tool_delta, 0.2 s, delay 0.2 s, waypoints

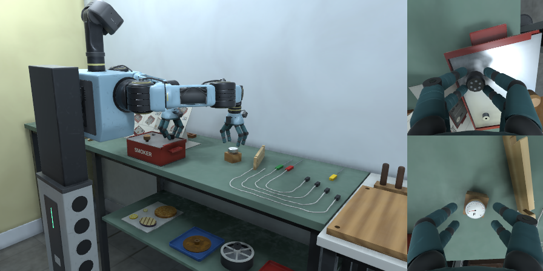R 140 408 1417, 0 100 0, 73 0 -68, 60, tips 19 -38 131, 19 38 131, -19 38 131, -19 -38 131. L -149 393 1456, 0 100 0, -80 0 -60, 27, tips 19 22 131, 19 -21 131, -19 -22 131, -19 22 131. Base. Camera 502, 0 26 97, 100 -1 0

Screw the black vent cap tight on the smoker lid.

R500500500500500500501t500500499i500500499m500499500r500500500 L500500499500500378498t500499500i500500500m500501500r500499500 B500500500
